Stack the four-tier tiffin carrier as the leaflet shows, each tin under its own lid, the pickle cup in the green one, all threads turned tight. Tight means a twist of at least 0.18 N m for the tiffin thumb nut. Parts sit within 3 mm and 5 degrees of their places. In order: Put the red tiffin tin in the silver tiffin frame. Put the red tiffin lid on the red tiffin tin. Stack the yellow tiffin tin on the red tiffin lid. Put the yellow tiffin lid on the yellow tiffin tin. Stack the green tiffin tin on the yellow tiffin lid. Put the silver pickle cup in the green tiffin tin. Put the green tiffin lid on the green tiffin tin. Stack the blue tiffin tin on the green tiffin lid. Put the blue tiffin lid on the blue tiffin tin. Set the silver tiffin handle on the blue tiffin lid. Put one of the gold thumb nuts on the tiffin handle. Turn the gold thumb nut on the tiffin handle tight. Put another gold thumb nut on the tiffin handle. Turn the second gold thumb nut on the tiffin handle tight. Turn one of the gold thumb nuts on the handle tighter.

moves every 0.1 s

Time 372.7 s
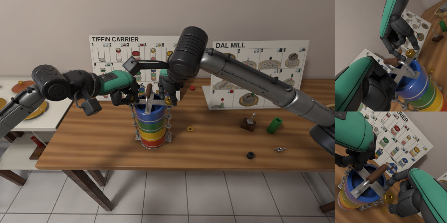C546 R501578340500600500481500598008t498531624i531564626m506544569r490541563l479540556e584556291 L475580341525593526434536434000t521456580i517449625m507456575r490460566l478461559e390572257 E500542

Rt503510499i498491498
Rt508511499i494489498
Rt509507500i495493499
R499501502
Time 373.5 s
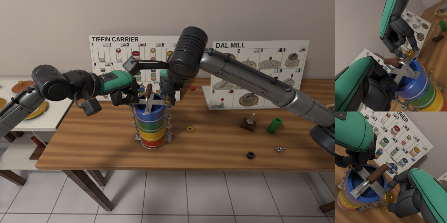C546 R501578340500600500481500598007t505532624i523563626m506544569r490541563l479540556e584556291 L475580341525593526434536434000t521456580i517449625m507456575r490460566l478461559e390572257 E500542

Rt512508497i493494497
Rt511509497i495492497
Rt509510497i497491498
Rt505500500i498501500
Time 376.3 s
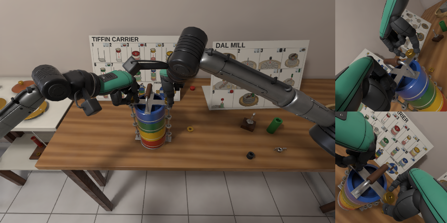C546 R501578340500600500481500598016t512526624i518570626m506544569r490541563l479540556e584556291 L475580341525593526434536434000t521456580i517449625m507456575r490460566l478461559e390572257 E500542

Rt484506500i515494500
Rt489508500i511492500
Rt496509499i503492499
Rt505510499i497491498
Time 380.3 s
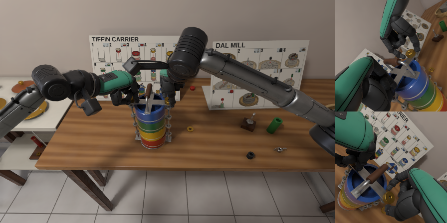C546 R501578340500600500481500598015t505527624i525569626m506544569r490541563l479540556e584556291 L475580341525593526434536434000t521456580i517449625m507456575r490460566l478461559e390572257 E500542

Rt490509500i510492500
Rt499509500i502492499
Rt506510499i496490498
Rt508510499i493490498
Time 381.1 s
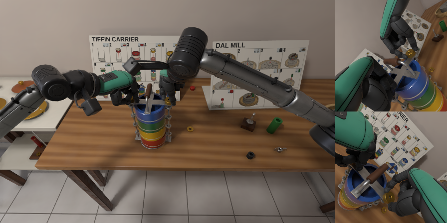C546 R501578340500600500481500598004t503533624i526561625m506544569r490541563l479540556e584556291 L475580341525593526434536434000t521456580i517449625m507456575r490460566l478461559e390572257 E500542

Rt512507498i494496498
Rt511508498i493495498
Rt511509497i494493497
Rt509510497i495492498
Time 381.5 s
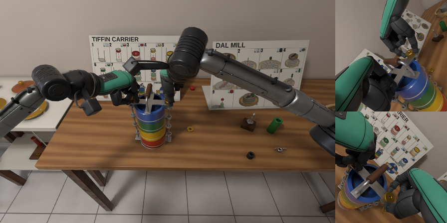C546 R501578340500600500481500598010t511530625i518565626m506544569r490541563l479540556e584556291 L475580341525593526434536434000t521456580i517449625m507456575r490460566l478461559e390572257 E500542

Rt508510497
Rt503499499i498502500
Rt502495500i499504500
Rt500495500i499504500
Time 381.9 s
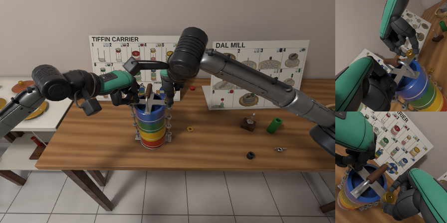C546 R501578340500600500481500598014t517527624i514569626m506544569r490541563l479540556e584556291 L475580341525593526434536434000t521456580i517449625m507457575r490460566l478461559e390572257 E500542

Rt495497500i504502500
Rt488501500i511499500
Rt484506500i515495500
Rt486508500i513493500
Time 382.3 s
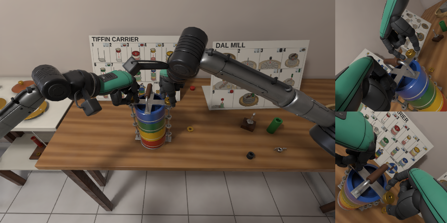C546 R501578340500600500481500598012t502529625i528567626m506544569r490541563l479540556e584556291 L475580341525593526434536434000t521456580i517449625m507456575r490460566l478461559e390572257 E500542

Rt495509499i505492499
Rt504510499i498491498
Rt508510499i494489498 Li500499500
Rt509507500i495493499
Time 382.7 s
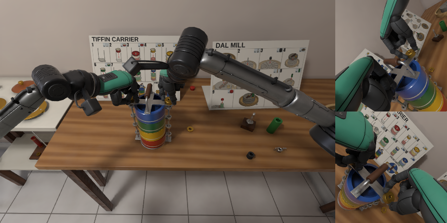C546 R501578340500600500481500598001t500535624i528558625m506544569r490541563l479540556e584556291 L475580341525593526434536434000t521456580i517449625m507457575r490460566l478461559e390572257 E500542

Rt509506500
Rt509506499i495496498
Rt510506498
Rt511506498i494496497
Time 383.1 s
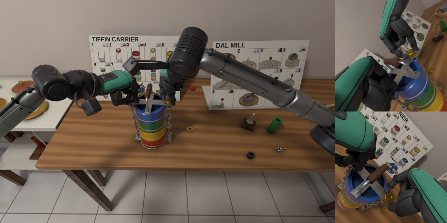C546 R501578340500600500481500598005t503533624i526561626m506544569r490541563l479540556e584556291 L475580341525593526434536434000t521456580i517449625m507456575r490460566l478461559e390572257 E500542

Rt512507497i494495497
Rt511508497i493494497
Rt510509497i494493498
Rt508510497
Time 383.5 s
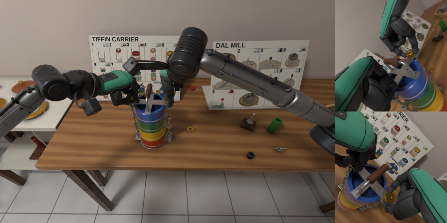C546 R501578340500600500481500598010t514530624i516566625m506544569r490541563l479540556e584556291 L475580341525593526434536434000t521456580i517449625m507456575r490460566l478461559e390572257 E500542

Rt504500500i498501500
Rt502497500i499503500
Rt501496500i499505500
Rt497497500i501503500
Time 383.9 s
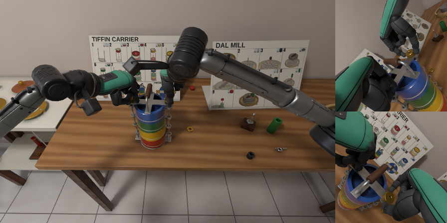C546 R501578340500600500481500598016t516526624i515570626m506544569r490541563l479540556e584556291 L475580341525593526434536434000t521456580i517449625m507457575r490460566l478461559e390572257 E500542

Rt490499500i508501500
Rt485504500i514496500
Rt485507500i514493500 Li500498500
Rt492508500i508492500
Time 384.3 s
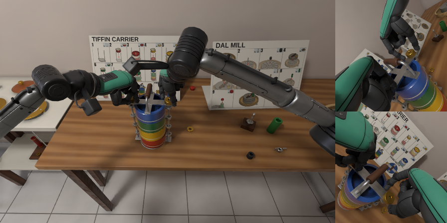C546 R501578340500600500481500598010t499530624i530565626m506544569r490541563l479540556e584556291 L475580341525593526434536434000t521456580i517449625m507457575r490460566l478461559e390572257 E500542

Rt500509499i500491499
Rt507511499i495490498
Rt508510499i494490498
Rt509506500i496495499
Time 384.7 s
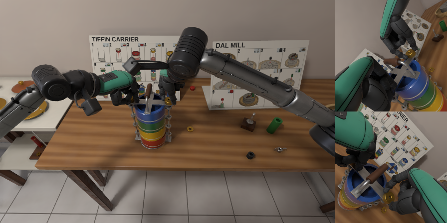C546 R501578340500600500481500598001t500535624i528559626m506544569r490541563l479540556e584556291 L475580341525593526434536434000t521456580i517449625m507456575r490460566l478461559e390572257 E500542

Rt509506499i496495498
Rt510505499i495496498 Li499498500
Rt511506498i495495497
Rt512506498i494495497
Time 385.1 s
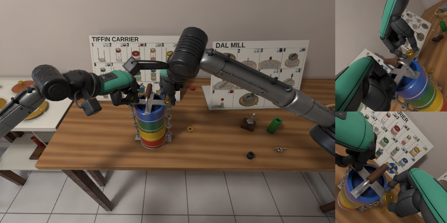C546 R501578340500600500481500598006t505532624i524563626m506544569r490541563l479540556e584556291 L475580341525593526434536434000t521456580i517449625m507456575r490460566l478461559e390572257 E500542

Rt512507497i494494497
Rt511509497i493493497
Rt509510497i495491498
Rt507510497
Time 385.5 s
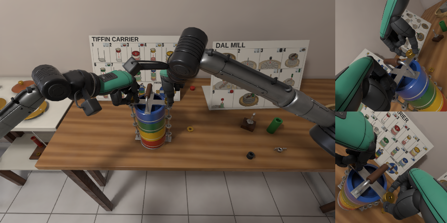C546 R501578340500600500481500598010t515530624i515566626m506544569r490541563l479540556e584556291 L475580341525593526434536434000t521456580i517449625m507457575r490460566l478461559e390572257 E500542

Rt502498500i499502500
Rt501495500i499504500
R500501501t499495500i500504500
Rt493497500i505502500
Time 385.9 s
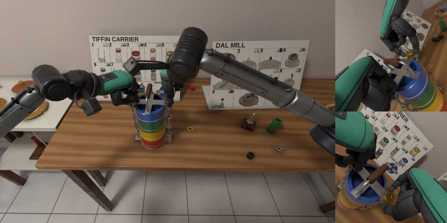C546 R501578340500600500481500598016t516526624i514570626m506544569r490541563l479540556e584556291 L475580341525593526434536434000t521456580i517449625m507456575r490460566l478461559e390572257 E500542

Rt486502500i512498500
Rt484507500i515494500
Rt489509500i511492500
Rt497509500i503492499
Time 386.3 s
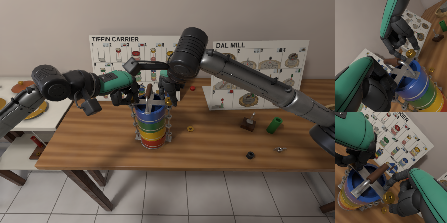C546 R501578340500600500481500598007t498532624i531564626m506544569r490541563l479540556e584556291 L475580341525593526434536434000t521456580i517449625m507456575r490460566l478461559e390572257 E500542

Rt505510499i497491498
Rt508510499i494490498
Rt509506500i496494499
Rt509505499i496495498
